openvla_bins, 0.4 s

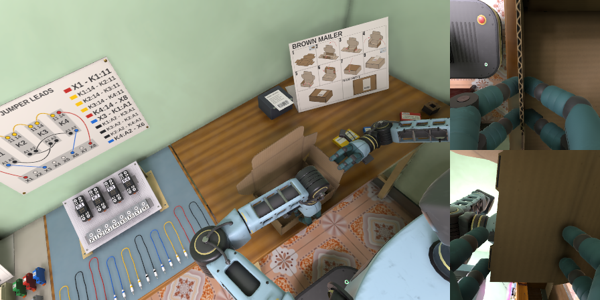R 364 58 858, -83 53 -14, 13 43 89, 71, tips 19 -43 131, 19 44 131, -19 45 131, -19 -43 131. L 261 211 849, 15 57 81, -52 -65 56, 0, tips 19 4 130, 19 -9 130, -19 -8 130, -19 5 130. Base. Camera 888, -18 -59 -79

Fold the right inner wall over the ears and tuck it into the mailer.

125 130 127 118 114 136 155 128 128 128 128 129 128 128 127 128 128 128 128 128 128 128 128 128 128 0 128 128 128 128 128 128 128 128 128 128 128 128 128 128 128
